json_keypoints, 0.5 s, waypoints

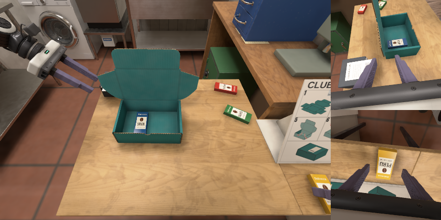R 228 -505 44, 34 -1 -94, 4 100 0, 93. L 565 271 174, -1 -71 -71, -100 2 0, 52. Base. Head 0 52. Camera 146 0 546, 62 0 -78, 0 -100 0
{"right": {"points": [187.1, -504.0, 157.3, 225.4, -561.4, 44.1, 230.0, -448.9, 44.7]}, "left": {"points": [566.4, 355.4, 259.0, 528.5, 271.4, 174.0, 600.9, 270.0, 173.9]}, "base": [0.0, 0.0, 0.000], "head": [0.001, 0.902]}

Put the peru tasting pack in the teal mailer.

{"right": {"points": [187.5, -505.0, 131.2, 226.3, -551.3, 18.1, 230.1, -461.2, 18.5]}, "left": {"points": [566.3, 355.6, 258.8, 528.5, 271.6, 173.9, 600.9, 270.3, 173.8]}}
